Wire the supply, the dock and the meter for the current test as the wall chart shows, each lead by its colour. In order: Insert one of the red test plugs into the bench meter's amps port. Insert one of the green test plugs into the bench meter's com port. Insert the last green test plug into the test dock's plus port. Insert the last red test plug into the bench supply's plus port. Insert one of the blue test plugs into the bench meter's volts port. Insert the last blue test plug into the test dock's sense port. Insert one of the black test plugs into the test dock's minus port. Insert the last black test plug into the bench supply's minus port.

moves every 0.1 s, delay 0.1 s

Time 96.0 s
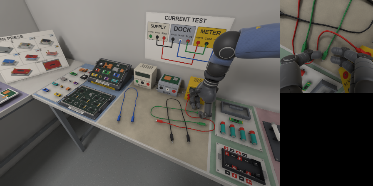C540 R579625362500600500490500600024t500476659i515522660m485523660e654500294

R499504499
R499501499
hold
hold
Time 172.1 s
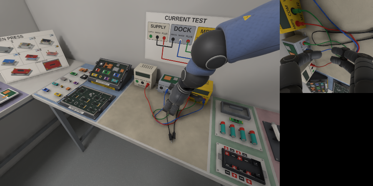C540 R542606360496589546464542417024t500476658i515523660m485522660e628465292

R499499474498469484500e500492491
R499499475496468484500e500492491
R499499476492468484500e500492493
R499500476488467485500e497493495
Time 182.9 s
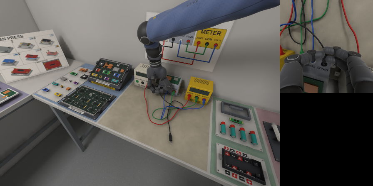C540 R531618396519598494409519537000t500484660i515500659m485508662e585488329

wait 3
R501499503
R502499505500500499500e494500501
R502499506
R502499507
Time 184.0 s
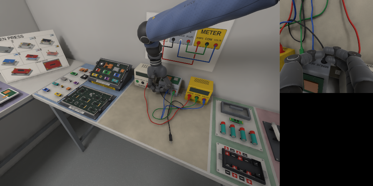C540 R532618399519598494410520538000t500484660i515500659m485508662e583489330

hold
hold
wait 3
R503500506
R501499503
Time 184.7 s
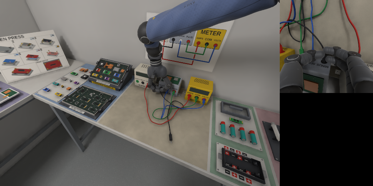C540 R533618400519598494410520538000t500484660i515500659m485508662e583489331

R500499501
R500500499
hold
hold
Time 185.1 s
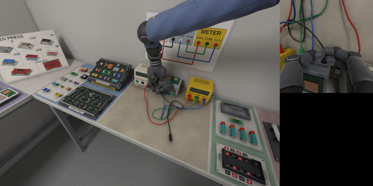C540 R532618398519598495410520538000t500484660i515500659m485508662e583488329

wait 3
R500499499t500521485i500488491m500481487
R501499499t500510492i500502496m500494493
R502499499t500497497i500517500m500509497
R502499499t500492499i500520501m500514499
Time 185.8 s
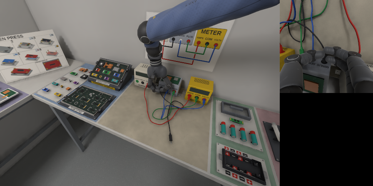C540 R532618398519598495410520538000t500484659i515504659m485510661e584488329

Rt500490501i500519502m500514500
Rt500494501i500510501m500509501
Ri500503500m500503500
hold
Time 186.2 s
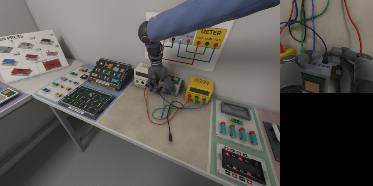C540 R533618398519598495410520538026t500476659i515523660m485524660e584488329

Rm500499500
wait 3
R499495497
R498491495501500500500
R499484494503496502500
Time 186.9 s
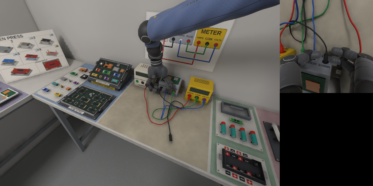C540 R533617397519598495410520538025t500475659i515523660m485523660e585487328

R500479492506491504500e525482483
R502477486512482506500e542476473
R502480479516474507500e555477466
R503486474519467505500e560482463
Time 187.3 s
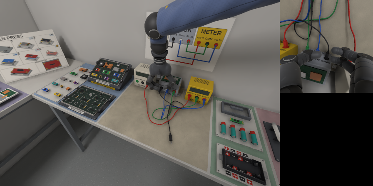C540 R533608392511598515402508516025t500476659i515523660m485523660e601477317

R502493472521463502500e558488463
R501497472519463498500e546492468
R501499472516465494500e534494475
R500500473510466489500e521493482
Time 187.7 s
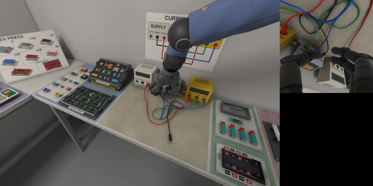C540 R534606383498591541405511470025t500476659i515523660m485523660e616472306

R501500474506466486500e511492486
R501500475503467484500e505490487
R501499474501467483500e501489488
R501499474501467482500e500489490
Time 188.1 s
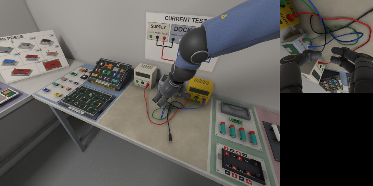C540 R535606370494588547442535427025t500476659i515523660m485523660e621466298

R501499474501467483500e500489490
R500499474501468483500
R500499474501467483500
R500499474501467483500e500491490
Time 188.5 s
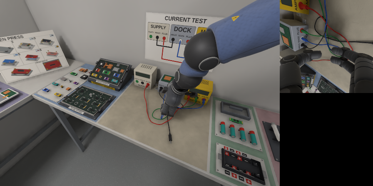C540 R535607360494588546487545412025t500476659i515523660m485523660e620462295

R501500474501467483500e498490490
R500499474499467483500
R499499475496467483500
R500499475492466483500
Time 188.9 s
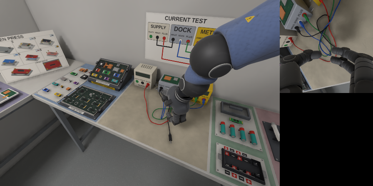C540 R536607348494591542549539422025t500476659i515523660m485523660e619456290

R500499476487466484500e496492493
R500502477482465486500e493494497
R499506477480464488500e491499505
R500511478482466492500e493504511
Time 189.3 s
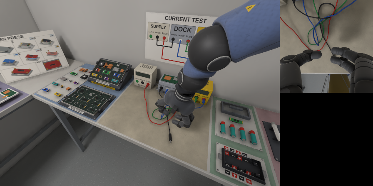C540 R537607338498598522585513449025t500476659i515523660m485523660e616453288

R500515480485469495500e494508514
R500517483489476497500
R499515488493484499500
R499510494497491500500
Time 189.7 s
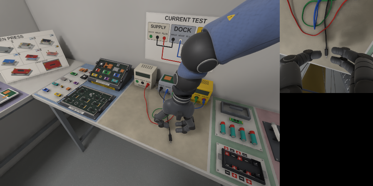C540 R537615329500600502599500486025t500476659i515523660m485523660e613456293

R499506498
hold
hold
hold
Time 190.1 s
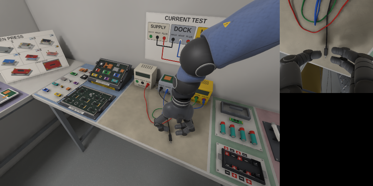C540 R537617329500600500600500492025t500476659i515523660m485523660e613458295

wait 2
R499505500
R499510500
R499513500
R499514500e497510511
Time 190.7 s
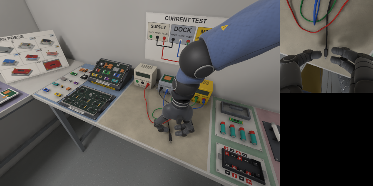C540 R537620329500600500600500492025t500476659i515523660m485523660e613461298

R499514499
R498512499
R499509499
R499505499
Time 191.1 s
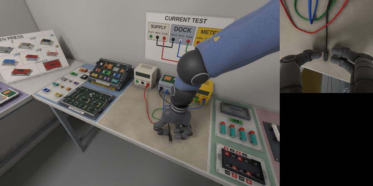C540 R537626329500600500600500492025t500476659i515523660m485523660e612464302

hold
hold
R499499500
hold
hold
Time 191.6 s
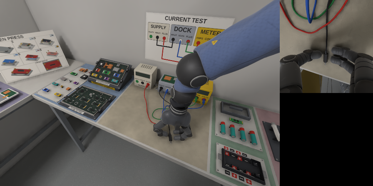C540 R538627329500600500600500492025t500476659i515523660m485523660e612465303

hold
R499500500t500505500i500495500m500495500
hold
R498500499i500495500m500495500
Rt500503500i500495500m500495500
Rt500503500i500495500m500495500
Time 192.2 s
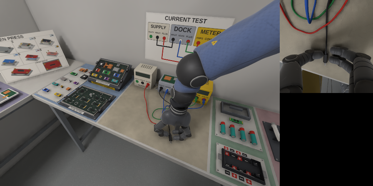C540 R537628329500600500600500492016t500480659i515518660m485518660e612465303

R499500500t500503500i500495500m500495500
Rt500504500i500495500m500495500
Rt500499500i500495500m500499500
Ri500495500m500501500
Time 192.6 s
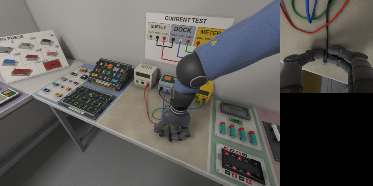C540 R537628329500600500600500492007t500483659i515512660m485514660e612465303

Ri500495500
Ri500495500
Rt500504499i500498499m500497499
R498498499t500505498
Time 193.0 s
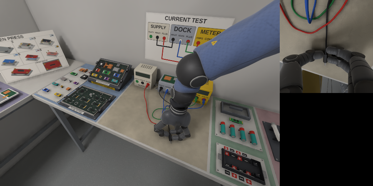C540 R538628329500600500600500492008t500481659i515508660m485514660e612465303

R498496499i500499498
R499492500i500498498m500497499
R499489500
R499488499t500503499i500497499
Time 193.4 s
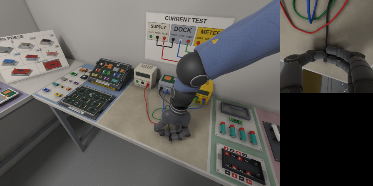C540 R537626329500600501600500492004t500484658i515508660m485512660e612463301

R499488499m500497499
R499491500t500504499i500496499e499494494
Rt500505498i500496498m500496498e498497497
Ri500495497m500495498
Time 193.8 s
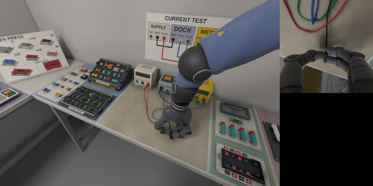C540 R538622329500600501600500492003t500485658i515508660m485512660e612461299

R499499500499500500500t500506497i500494497
R499499500m500494498
Rt500507496m500494497
Rt500508496i500493496m500493497
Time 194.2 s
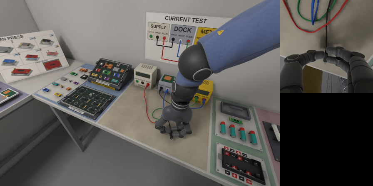C540 R538622329500600500600500492003t500485658i515508660m485512660e612461299

hold
hold
R498495500500501500500t500509495i500492496m500492496
R497490502501503500500t500510495
R496483506502509500500t500510494i500491495m500491495
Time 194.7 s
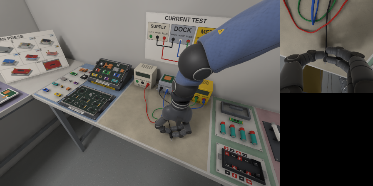C540 R537620329499600500599501490002t500485659i515508661m485512660e612460297

R493477511504516500500t500511494i500490494
R490474518509524502500
R487475522513530504500e503490487
R487482524518533509500t500512493i500489494m500490495e505494490
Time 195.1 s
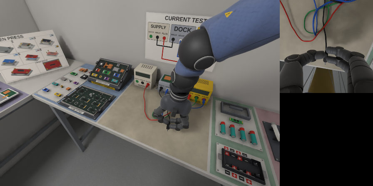C540 R534610337498599513590507457002t500485659i515508661m485512660e613455292

R486488525521534512500e506500496
R487494525518534515500t500513492i500488493m500489494e506508505
R486499526514534517500e503512512
R486500527508533517500t500514491m500488493e500514515
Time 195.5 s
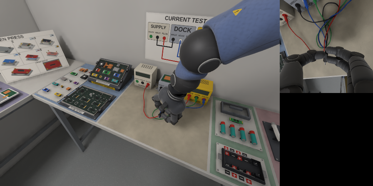C540 R528607349492591540554538424002t500485659i515507661m485511660e613457294

R485500528503532517500e498514515
R485499528500532517500t500515491i500487492m500487493
R486499527499532517500
R486500527498532517500t500516490i500486491m500486492
